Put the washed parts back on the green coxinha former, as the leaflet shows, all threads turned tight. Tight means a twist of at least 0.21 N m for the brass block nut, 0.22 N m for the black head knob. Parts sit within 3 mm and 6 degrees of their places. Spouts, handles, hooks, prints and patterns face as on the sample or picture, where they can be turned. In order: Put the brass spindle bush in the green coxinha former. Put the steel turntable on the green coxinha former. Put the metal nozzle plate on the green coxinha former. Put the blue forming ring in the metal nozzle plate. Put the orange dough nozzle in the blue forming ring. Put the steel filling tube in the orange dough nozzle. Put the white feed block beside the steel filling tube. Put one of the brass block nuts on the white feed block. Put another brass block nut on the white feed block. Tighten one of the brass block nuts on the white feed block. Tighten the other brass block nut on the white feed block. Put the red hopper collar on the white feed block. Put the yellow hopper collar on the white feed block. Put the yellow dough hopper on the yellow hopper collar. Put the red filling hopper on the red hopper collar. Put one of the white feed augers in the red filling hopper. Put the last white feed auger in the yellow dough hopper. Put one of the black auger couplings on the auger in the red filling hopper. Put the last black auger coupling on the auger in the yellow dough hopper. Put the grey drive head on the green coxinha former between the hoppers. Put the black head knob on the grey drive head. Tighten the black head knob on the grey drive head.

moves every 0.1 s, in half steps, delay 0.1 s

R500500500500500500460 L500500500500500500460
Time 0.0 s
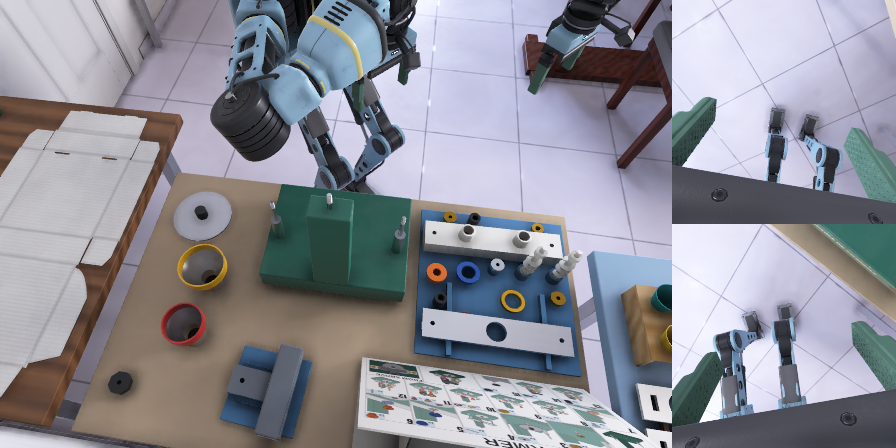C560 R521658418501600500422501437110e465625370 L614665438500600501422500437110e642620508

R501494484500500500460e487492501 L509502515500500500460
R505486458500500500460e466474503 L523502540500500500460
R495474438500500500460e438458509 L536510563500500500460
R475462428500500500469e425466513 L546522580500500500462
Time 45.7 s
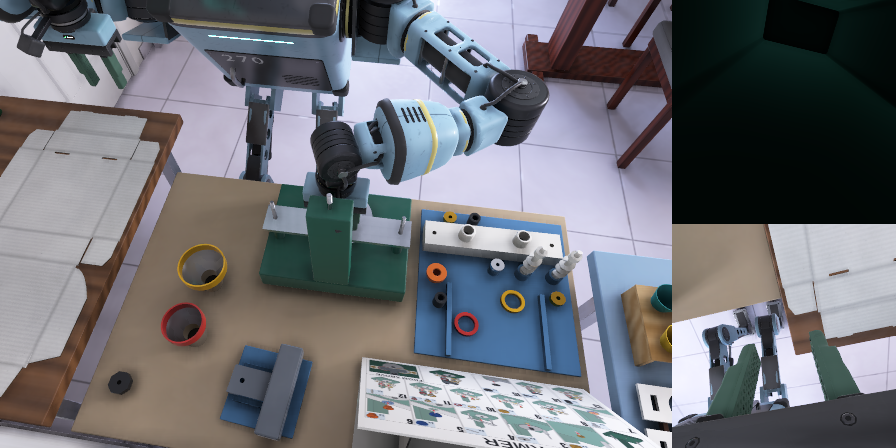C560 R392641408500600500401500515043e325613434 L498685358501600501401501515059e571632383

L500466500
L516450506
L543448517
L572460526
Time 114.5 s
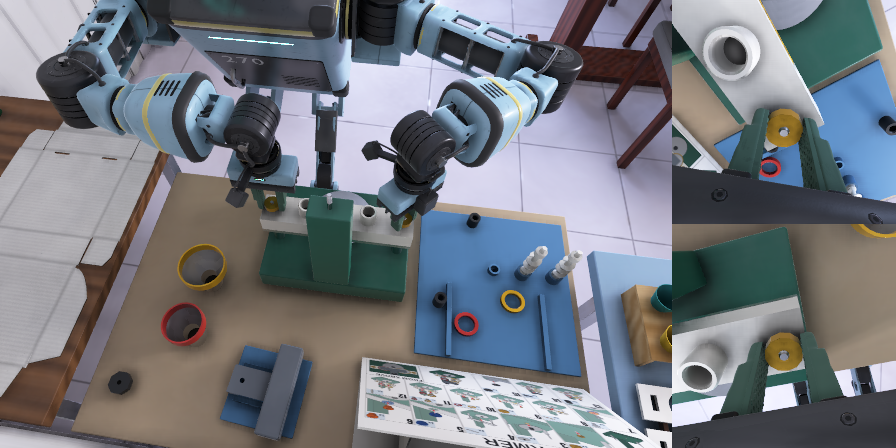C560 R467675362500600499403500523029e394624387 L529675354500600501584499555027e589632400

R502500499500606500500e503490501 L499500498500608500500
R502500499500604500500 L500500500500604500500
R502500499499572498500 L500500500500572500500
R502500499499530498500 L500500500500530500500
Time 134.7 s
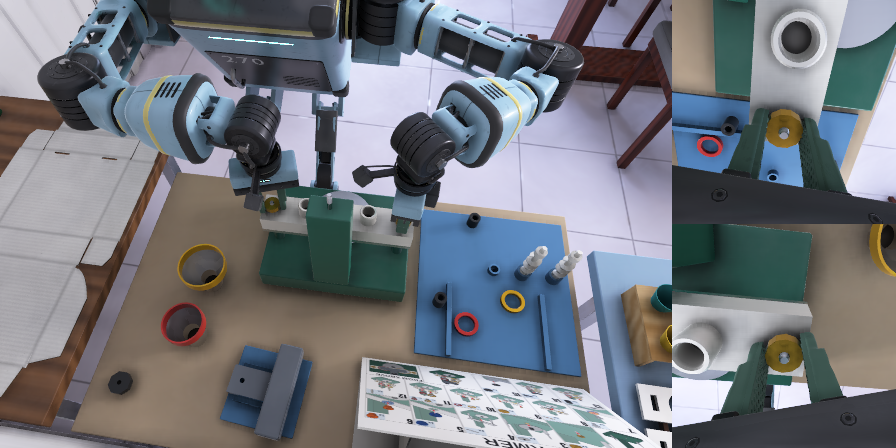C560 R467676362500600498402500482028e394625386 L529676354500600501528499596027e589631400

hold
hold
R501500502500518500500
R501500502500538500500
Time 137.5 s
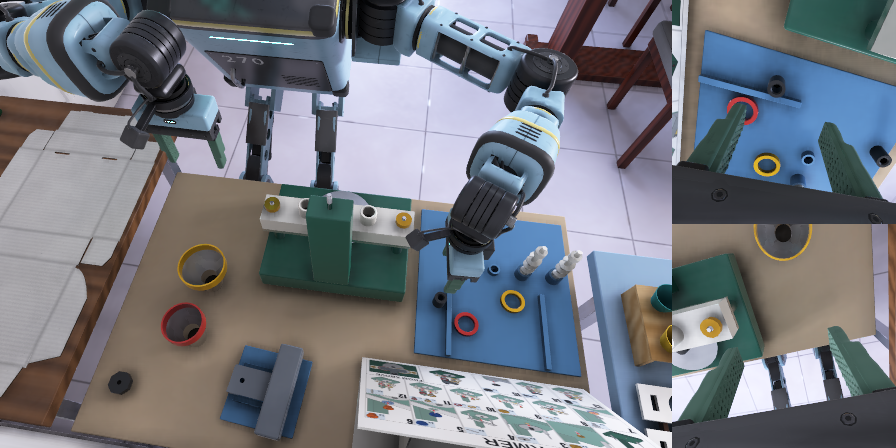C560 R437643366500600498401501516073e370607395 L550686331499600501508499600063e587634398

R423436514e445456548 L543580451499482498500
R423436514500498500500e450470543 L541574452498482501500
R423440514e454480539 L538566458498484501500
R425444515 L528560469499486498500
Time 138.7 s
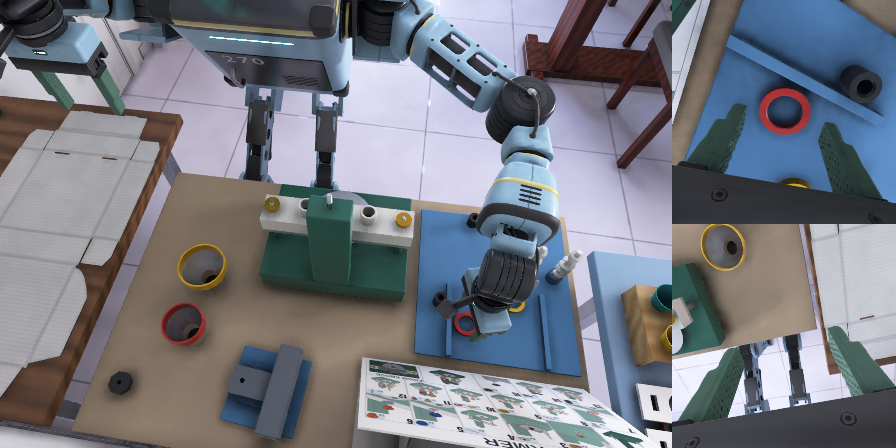C560 R405620371501600499401501515073e348597412 L563709317500600500489500599063e580643391

L498524501
L500536500
L500534500
L501522502
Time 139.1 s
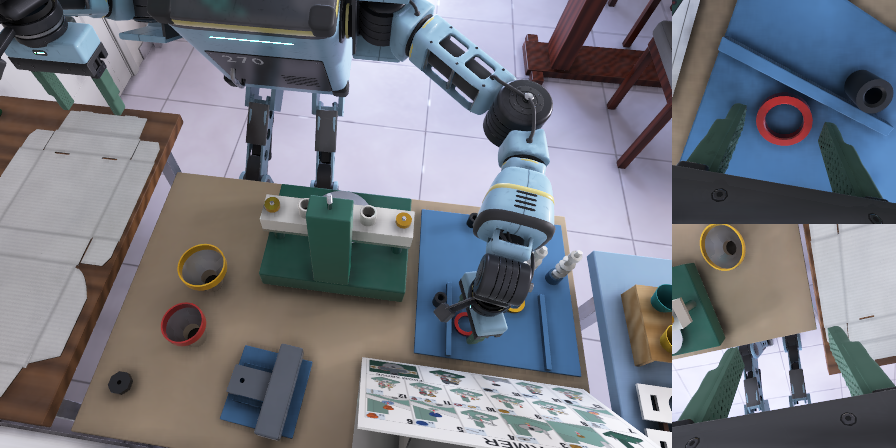C560 R405620371500600499401501515073e348597413 L563715317500600501489499599063e579645391

L500508500
L500502500
hold
hold
L500500500500500500460
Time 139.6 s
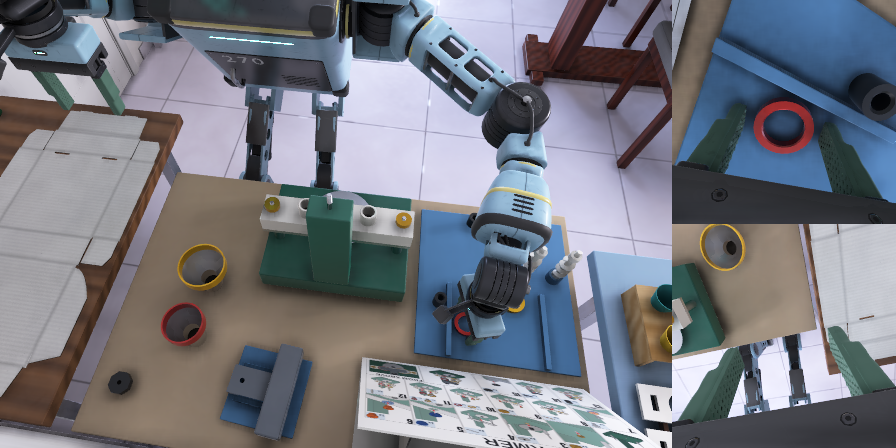C560 R405620371500600499401501515073e348597413 L563716317500600500489500599063e579646391

L500500500500500500460
L500500500500500500460
L500500500500500500460
L500500500500500500490
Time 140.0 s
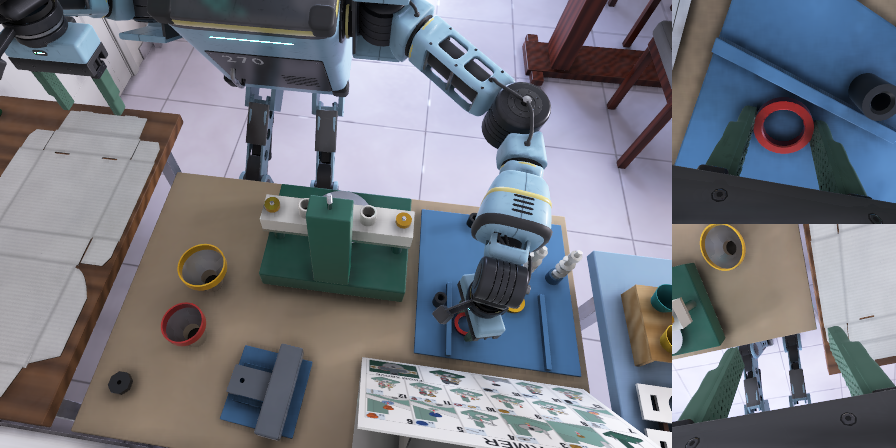C560 R405620371500600499401501515073e348597413 L563716317500600500489500599047e579646391

L500500500500500500490
L500488500500500500490
L500466500
L495440504498494501500e513470505
L485420516500482500500
L473410528500472500500
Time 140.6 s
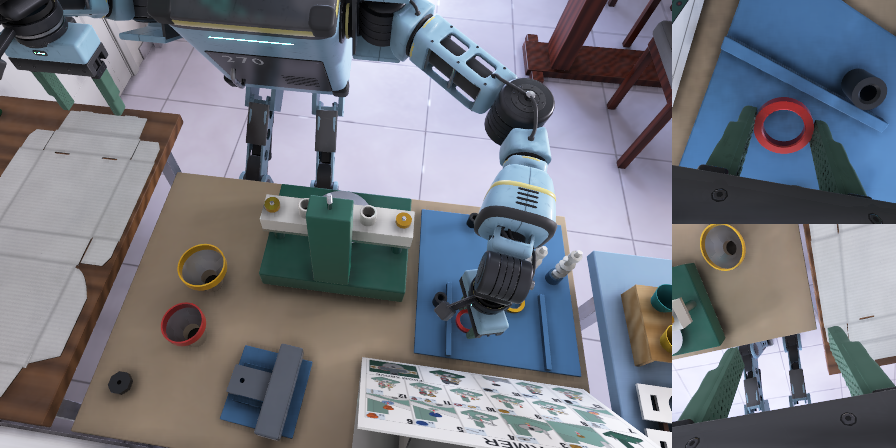C560 R405621371500600499401501515073e348597412 L562710317500600500487500599047e581643392

L464408537500468500500
L458410542501466502500
L453412546503466501500
L447414547503466501500e510470511
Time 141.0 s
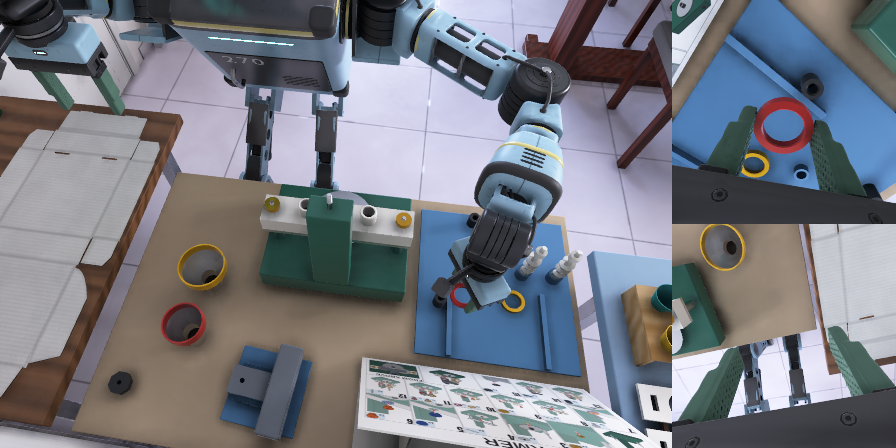C560 R405620371501600499401501515073e348598412 L555690325500600499466501594047e585636396

L441418550503466501500e505470506
L438424551503466501500e501472502
L432430554501464502500
L425438553500464500500
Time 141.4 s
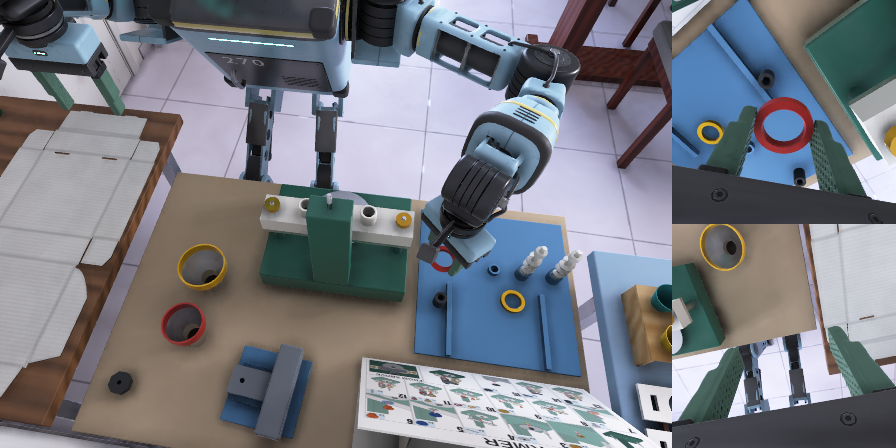C560 R405620371501600499401501515073e348598412 L543673335500600500443500582047e587630397

L421444553502466499500
L414452551503466501500
L408462550501466502500
L405472547501466502500
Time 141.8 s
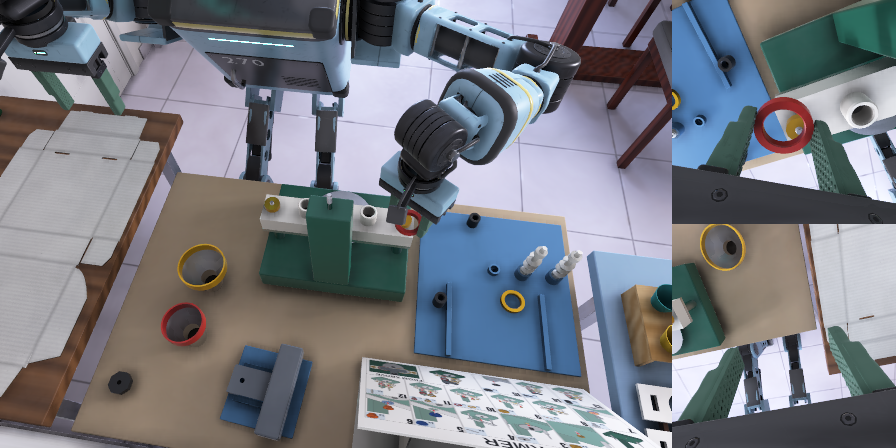C560 R405620371500600499401501515073e349598412 L526661346501600500424501565047e583626394

L401480544501464502500e454476462
L397490539503464501500e442476456
L394502534503466501500e432478454
L400518527501466502500
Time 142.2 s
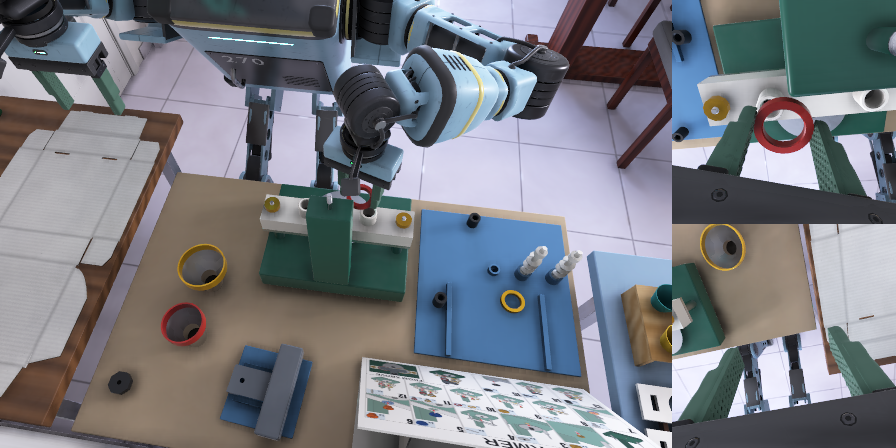C560 R405620371500600499401501515073e348597413 L505656355501600500410501543047e573621385

L410530520500468500500
L432540514500472500500
L460548508501478502500
L484540503499486503500
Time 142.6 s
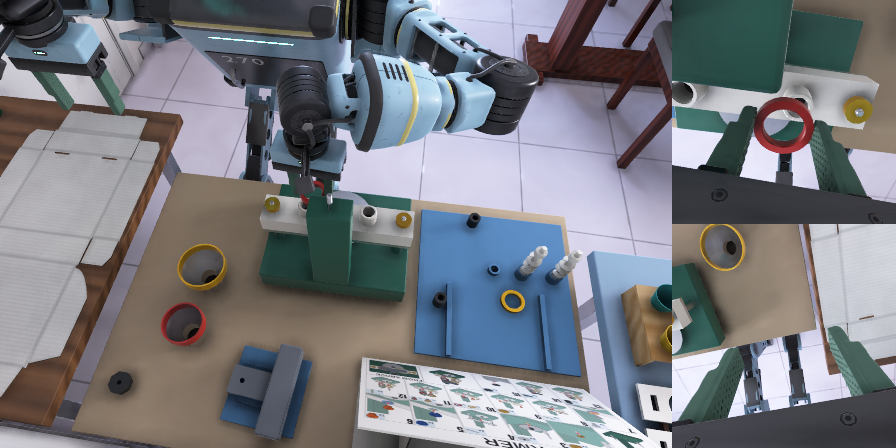C560 R405620371500600499401501515073e348597412 L486662360501600501402501521047e560621377

L496520500
L500504500500498500500
hold
hold
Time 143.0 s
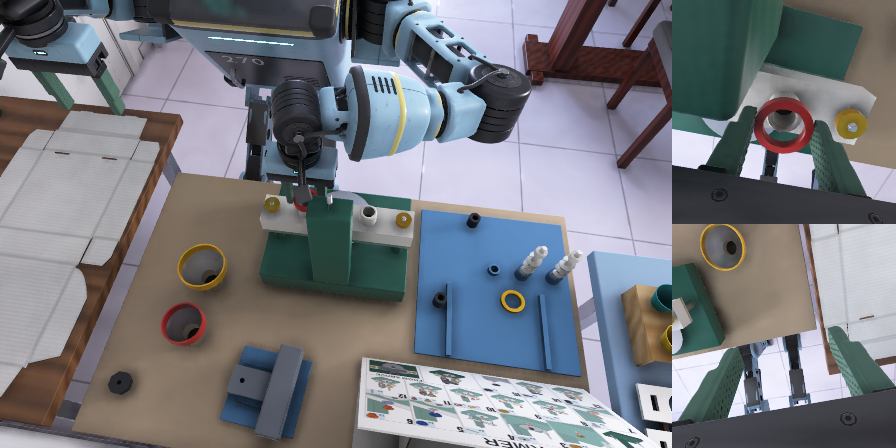C560 R405620371500600499401501515073e348597412 L484667360500600501401500515047e559623376

L499502498
L499506498
L500510500
L500510500
L500510500
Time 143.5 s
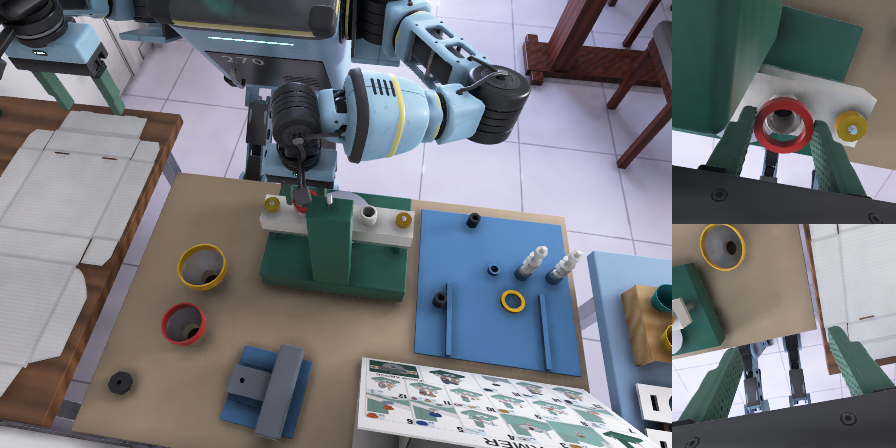C560 R405620371500600499401501515073e348597413 L484668360500600501401500515047e558624376

L500510500
L500510500
L500510500
L500510500
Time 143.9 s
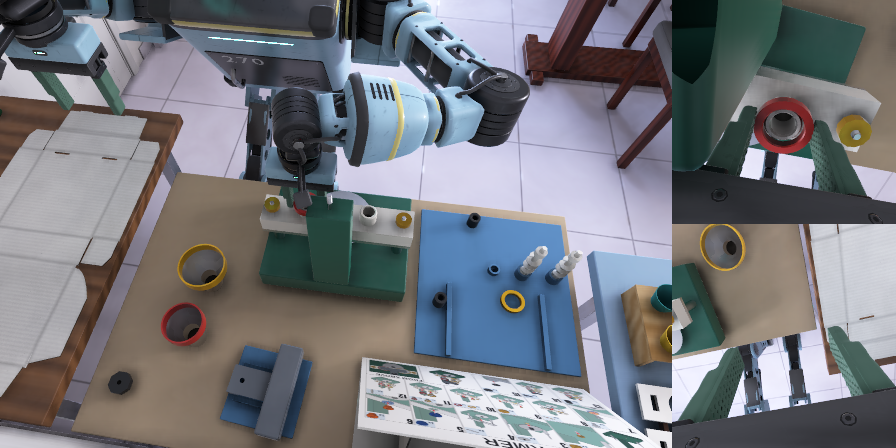C560 R405620371500600499401501515073e348597412 L484670360500600501401500515047e559625376

L500510500
L500512500
L500512500
L500510500
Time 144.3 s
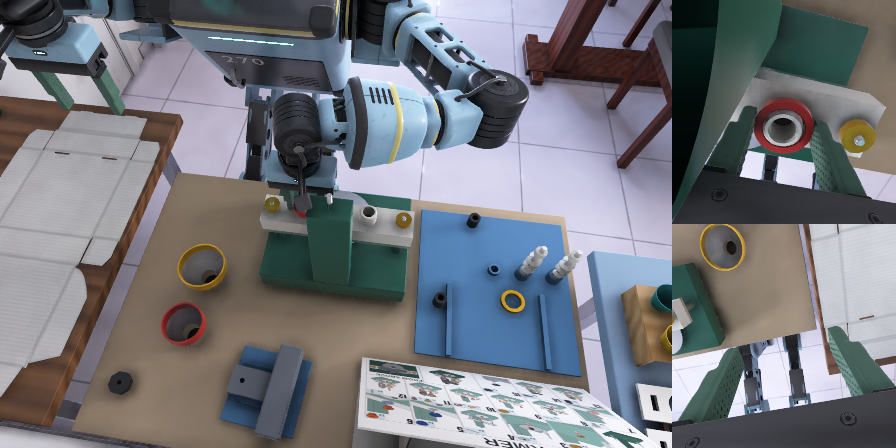C560 R405620371500600499401501515073e348597413 L484673360501600501401500515047e559626376

L500510500
L500510500
L500510500
L500510500
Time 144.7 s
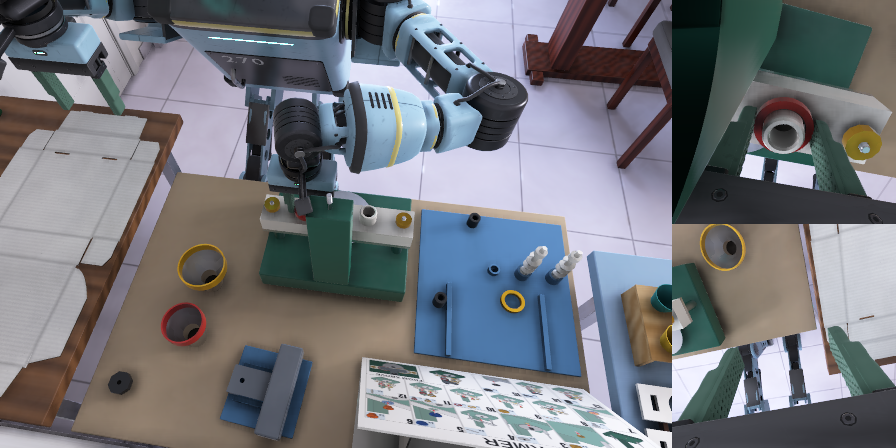C560 R405620371500600499401501515073e348597413 L484675360500600501401500515047e559627376

L500510500
L500500500
hold
hold
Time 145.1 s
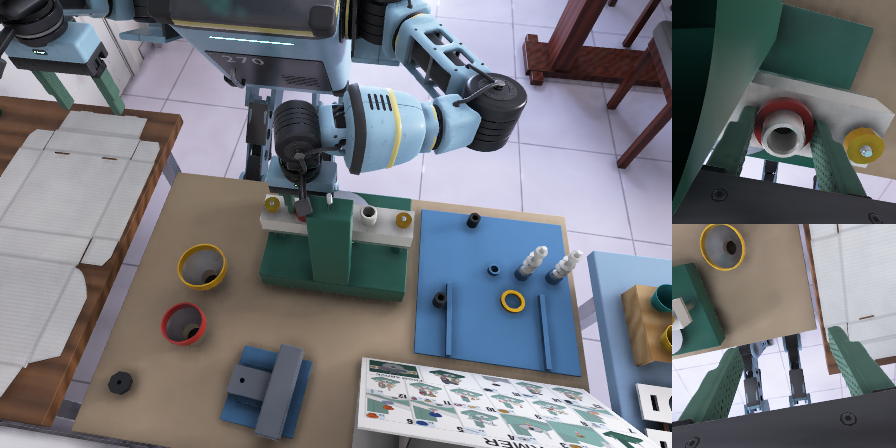C560 R405620371500600499401501515073e348597413 L484676360501600501401501515047e559628376

hold
hold
hold
L500500500500500500516
hold
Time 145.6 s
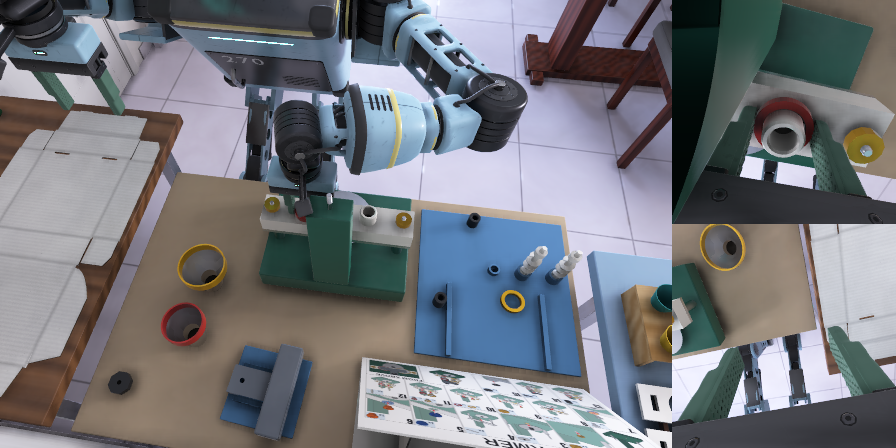C560 R405620371500600499401501515073e348597412 L484676360500600501401500515048e559628376

hold
hold
L500496500
L500476500
L503452501
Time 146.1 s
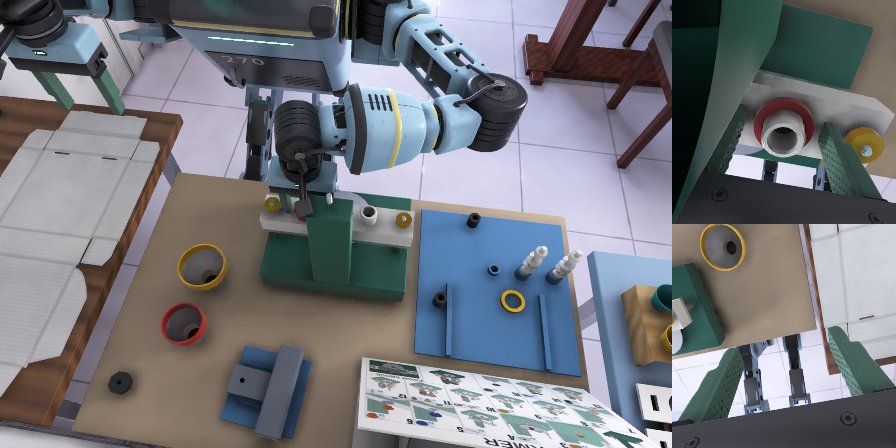C560 R405620371500600499401501515073e348597412 L484676360500600501401500515063e559628376

L512432503
L528422507
L557432509
L585454511e566484542
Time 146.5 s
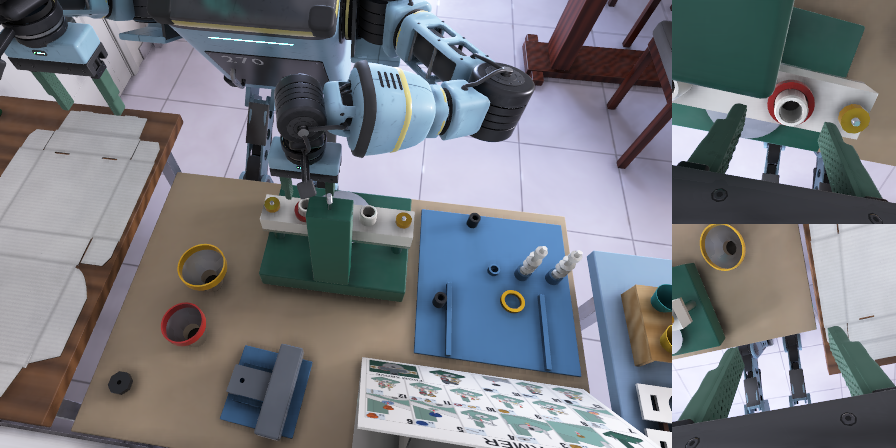C560 R405620371501600499401501515073e348597412 L487662361500600501401500515063e560622377

L601480512500498500500e586498557
L605498508
L605512504500500500500
L605518497
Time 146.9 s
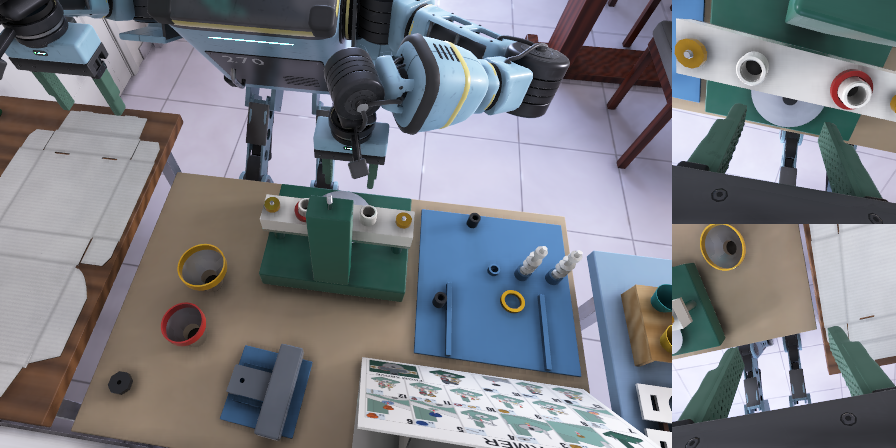C560 R405621371501600499401501515073e348598412 L507656363500600500401500514063e577621389

L605524493
L604526487
L602530481
L599532476
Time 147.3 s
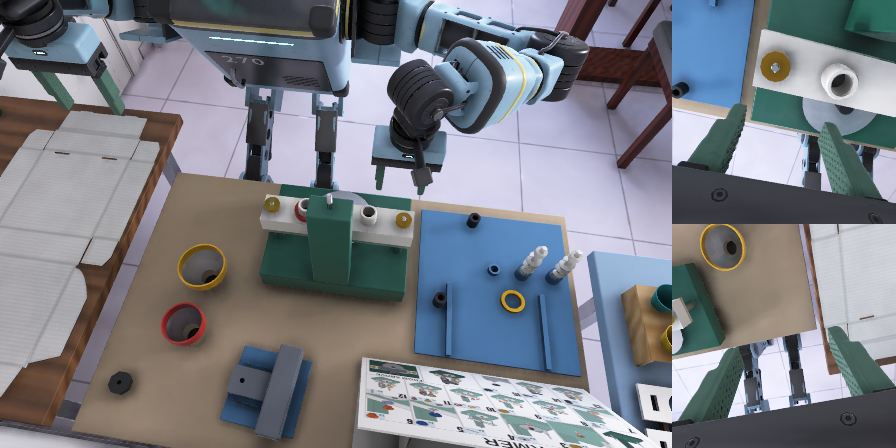C560 R405620371501600499401501515073e348598413 L529661362499600500401499515063e591627403

L596536470499500498500
L594538465
L592540461
L588542457e512504521
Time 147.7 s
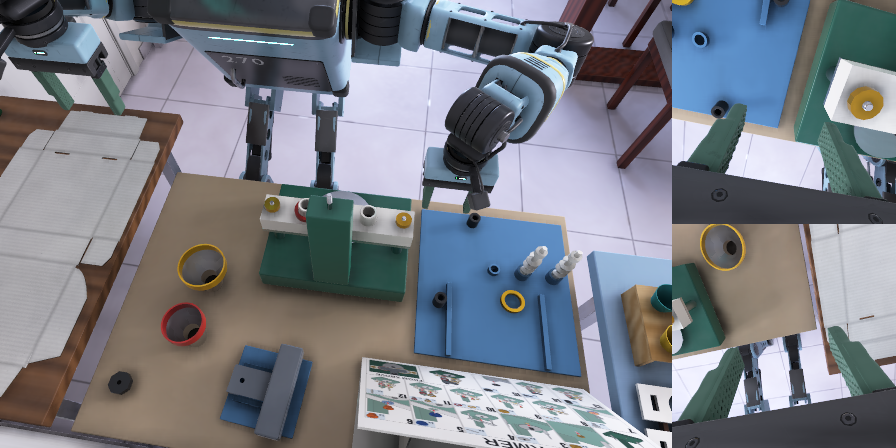C560 R405620371501600499401501515073e348598413 L550669356500600500401500515063e597631414

L584546452e505504511
L579548447e501502497
L577552446e493506486
L570554443
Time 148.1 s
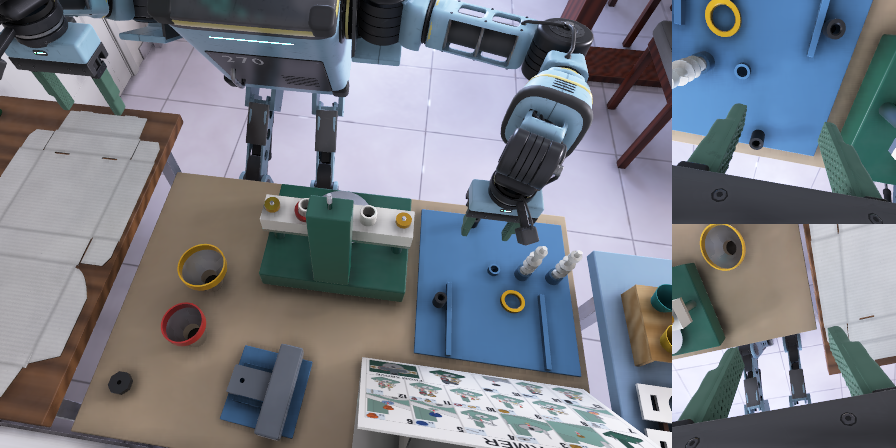C560 R405621371500600499401501515073e348598412 L569679347499600501401499514063e599632417

L564564443
L558570444
L546576452
L534580460
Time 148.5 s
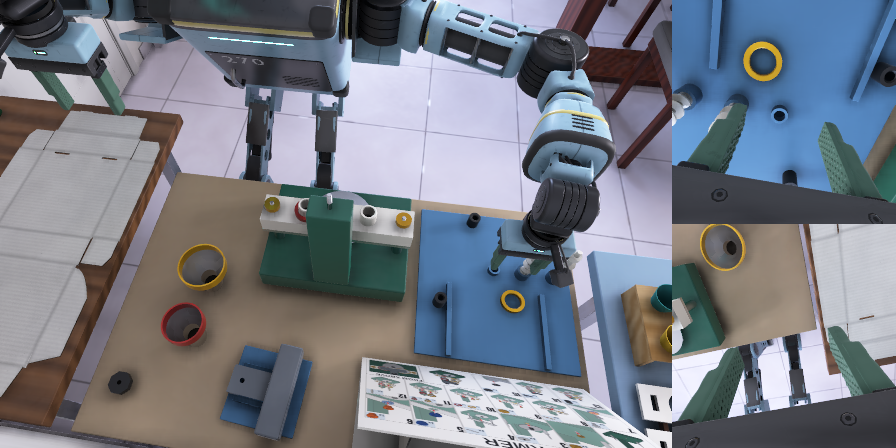C560 R405620371500600499401501515073e348598413 L583692335499600501401499514063e596635411

L520576473
L508564485
L501538493
hold
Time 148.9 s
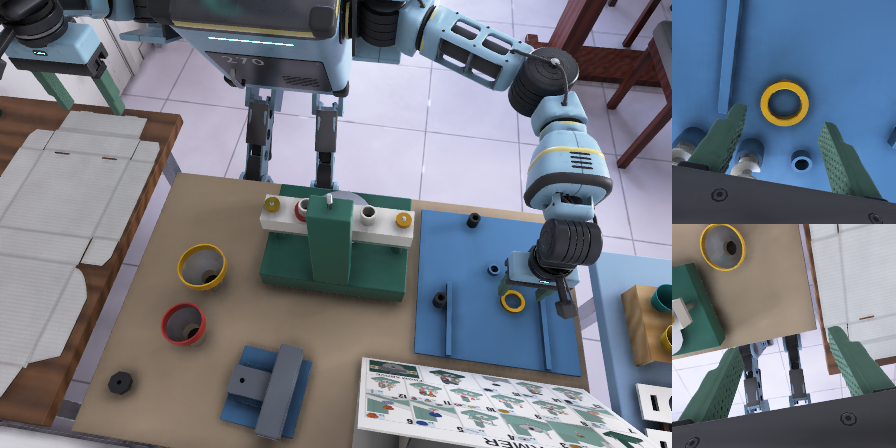C560 R405620371500600499401501515073e348598412 L589707329500600501401500514063e592640405

hold
hold
hold
hold
L498518501e496498495
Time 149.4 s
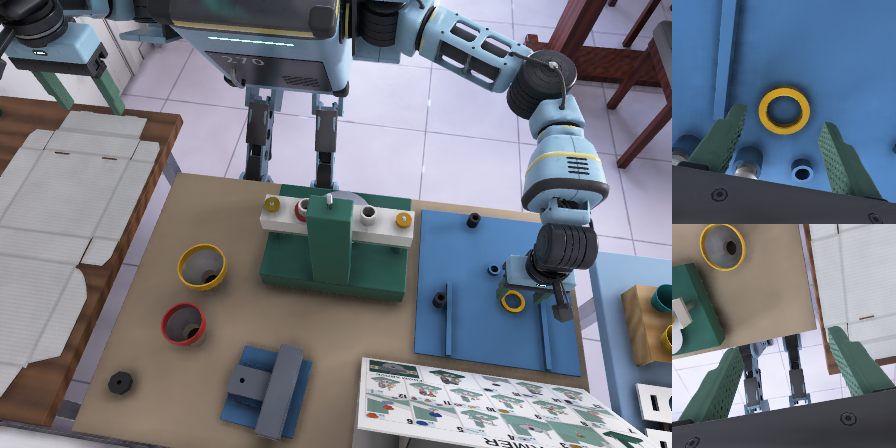C560 R405620371500600499401501515073e348598412 L589709329500600500401500514063e592640405

L498534501
L500536500
L500532500
hold
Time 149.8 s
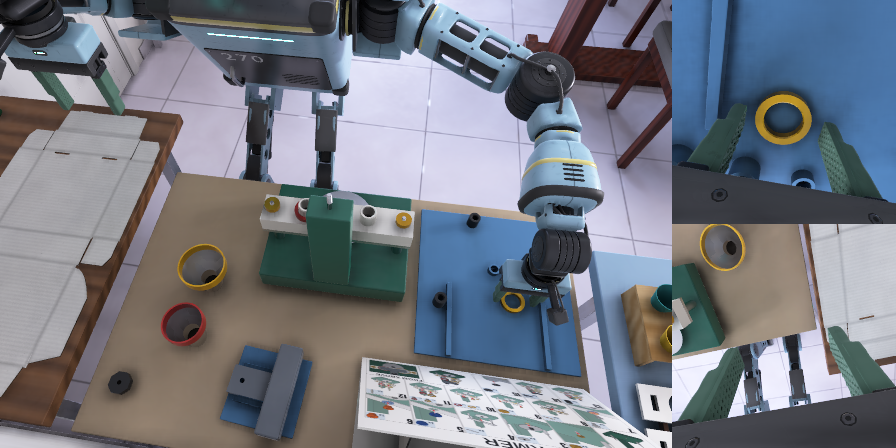C560 R405621371500600499401501515073e348597413 L589714329500600500401500514063e591641404

L500504500
hold
L500500500
L500500500500500500460
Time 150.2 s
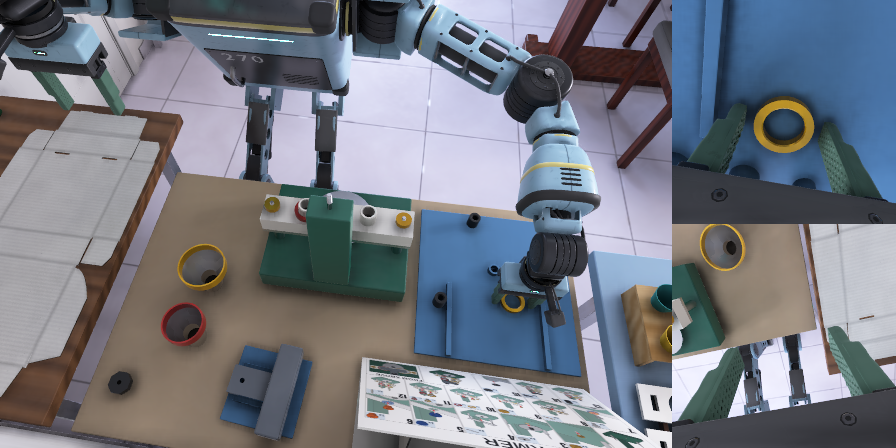C560 R405620371501600499401501515073e348597413 L589716329500600500401500514063e591642404

L500500500500500500460
L500500500500500500460
L500500500500500500490
L500496500500500500490
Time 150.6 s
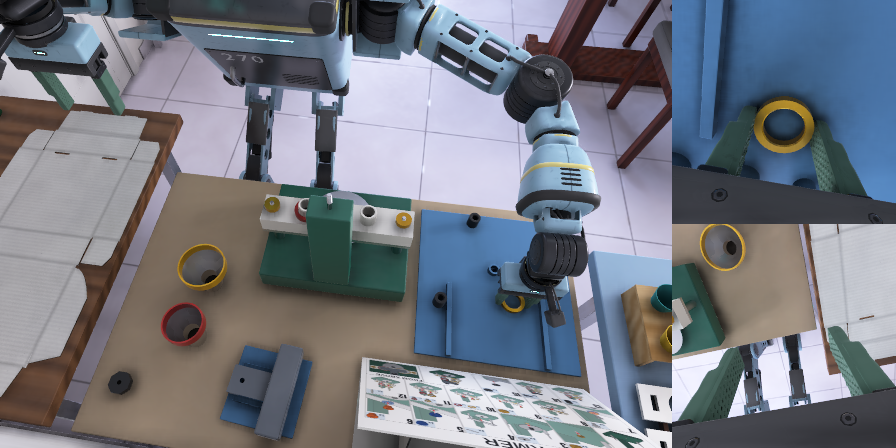C560 R405620371500600499401501515073e348597413 L589716329500600500401500514047e591642404

L500476500500500500490
L496454502
L477438507
L458434515
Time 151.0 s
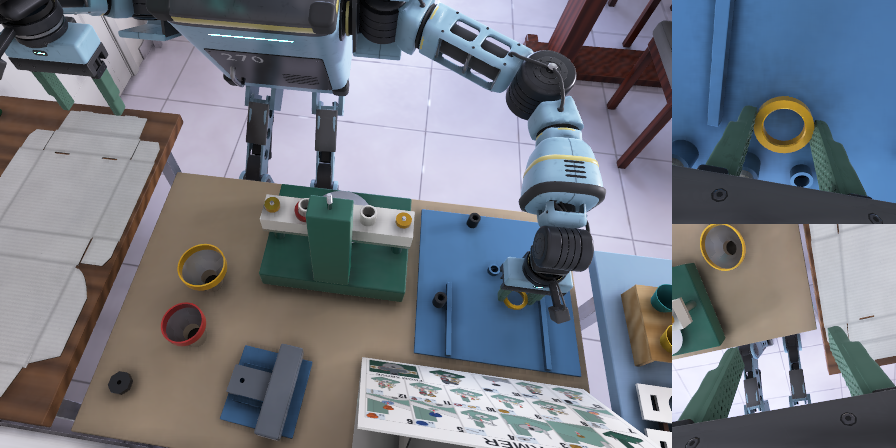C560 R405620371500600499401501515073e348597413 L588710329500600500401500514047e591640405

L441432521
L431434523
L428434525
L428434525e502476499
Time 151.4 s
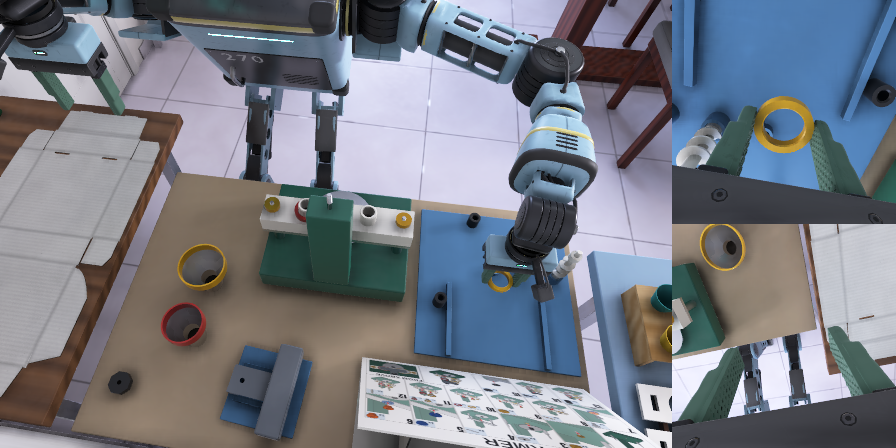C560 R405620371500600499401501515073e348597413 L575696334500600499401500514047e594636408

L428436525
L428434525
L428432525
L428432525
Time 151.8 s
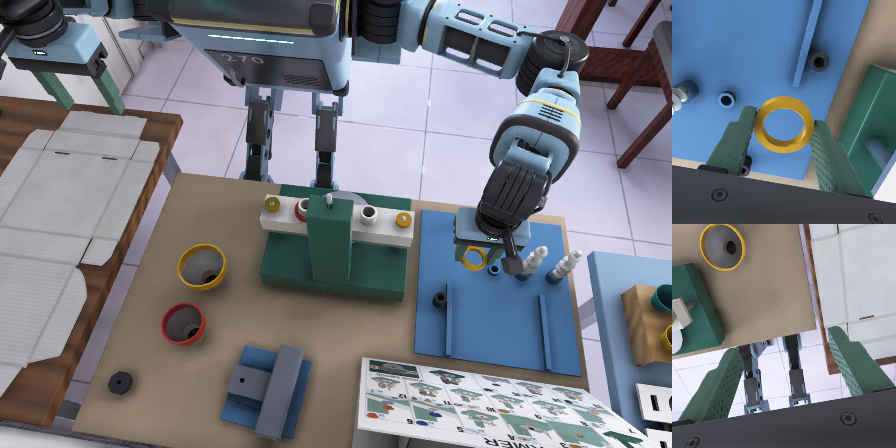C560 R405620371500600499401501515073e348597413 L559681339500600500401500514047e594632408

L426436526
L424442527
L419450529
L414460534
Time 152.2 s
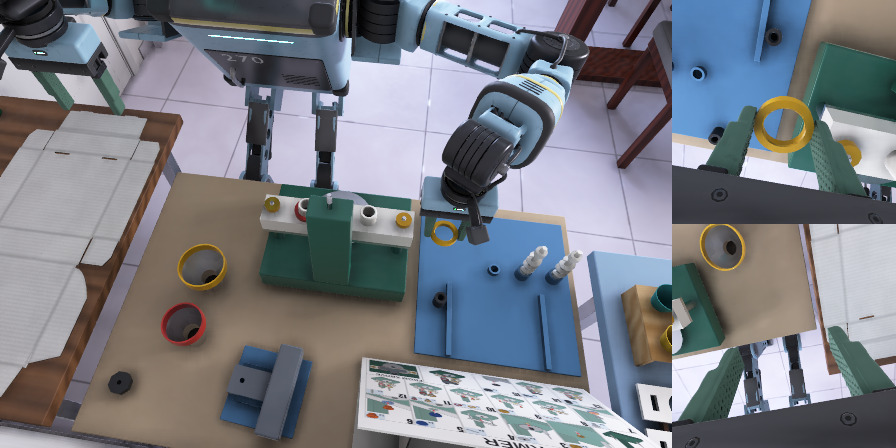C560 R405620371500600499401501515073e348597413 L543668344500600500401500514047e591629404

L411474535e473482466
L408486534
L413500532
L423510529
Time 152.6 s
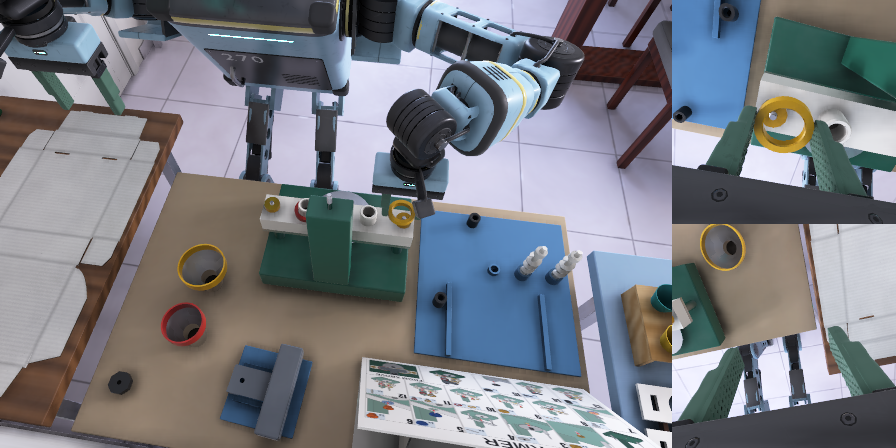C560 R405620371500600499401501515073e348597413 L524663352501600500401501514047e586626397

L442518523
L461522516
L479516508
hold
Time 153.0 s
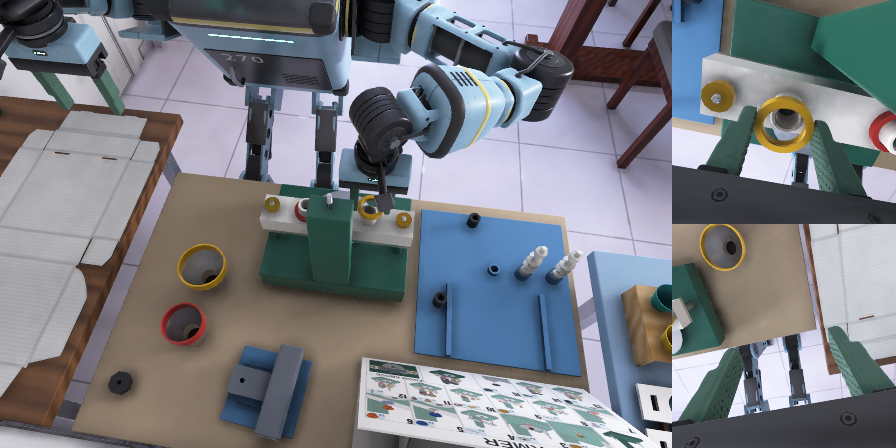C560 R405620371500600499401501515073e348597413 L513667356501600500401501514047e580627391

hold
hold
L502502499
L502506499
L500510500
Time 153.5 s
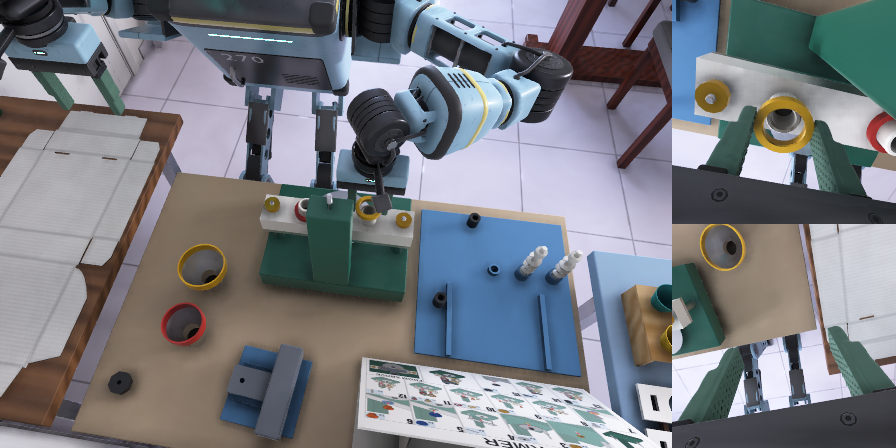C560 R405620371500600499401501515073e348597413 L513667356500600500401500514047e580627391

L501510502498502501500
L501510502
L500510500
L499512498
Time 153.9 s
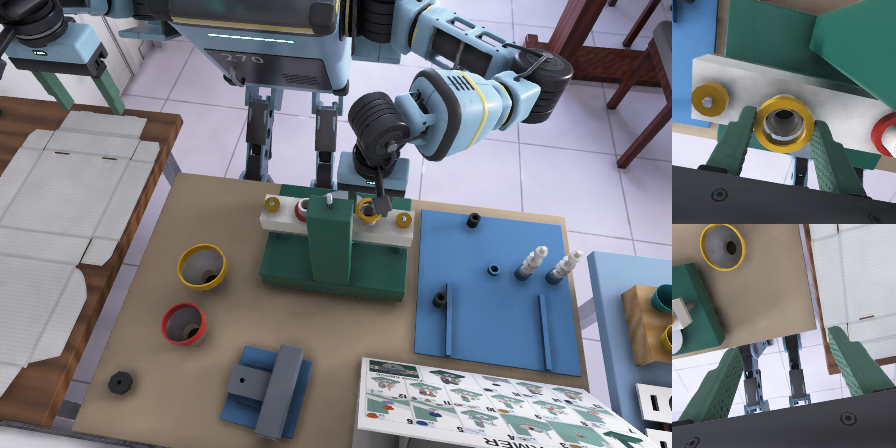C560 R405620371500600499401501515073e348597413 L513669356500600499401500515047e580628391

L500510500
L500510500
L500510500
L500512500
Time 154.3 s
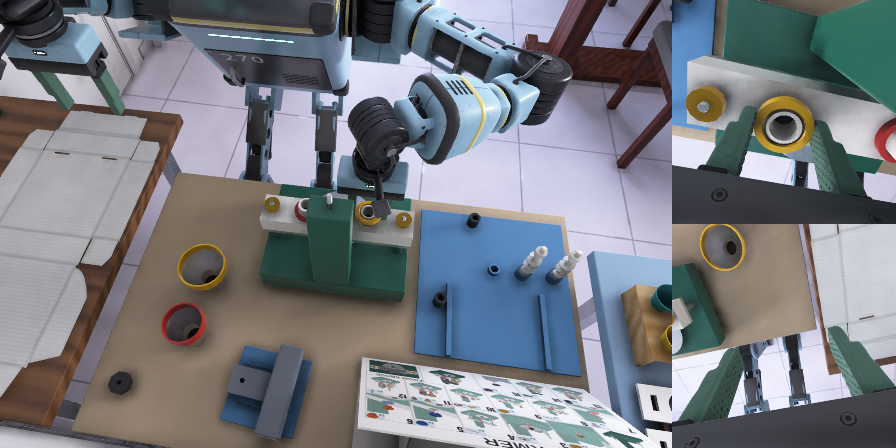C560 R405620371500600499401501515073e348597413 L513672356500600499401500515047e581629391

L500510500e504496503
L500510500
L500510500
L500510500
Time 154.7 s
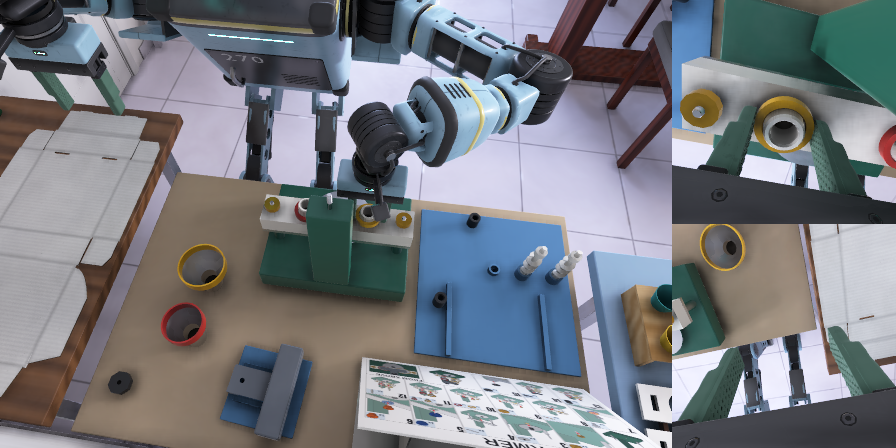C560 R405620371500600499401501515073e348597413 L513674356500600499401500515047e581629391

L500510500
L500510500
L501510502
L500510500
